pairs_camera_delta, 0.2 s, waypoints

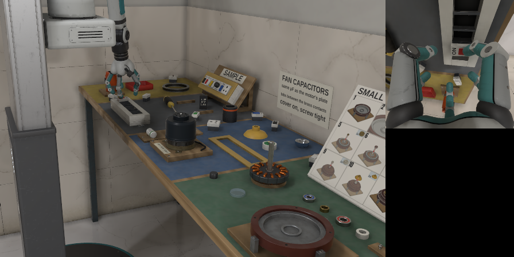R -294 -167 1904, 2 85 53, -88 -23 41, 88, tips 0 -52 146, 50 -16 143, 31 42 146, -30 42 146, -52 -17 146. Base. Camera 544, 2 -95 -32

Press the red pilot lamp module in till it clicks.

position x=+0 y=+16 z=+8 rotation rx=+1.5 ry=+0.2 rz=-0.2 grip=+1 thumb thumb_x=+0 thumb_y=+0 thumb_z=+0 index index_x=+1 index_y=-1 index_z=+4 middle middle_x=+0 middle_y=+0 middle_z=+0 ring ring_x=-1 ring_y=+0 ring_z=+0 little little_x=+2 little_y=+1 little_z=+0 | base forward=+0 left=+0 turn_left=+0.0
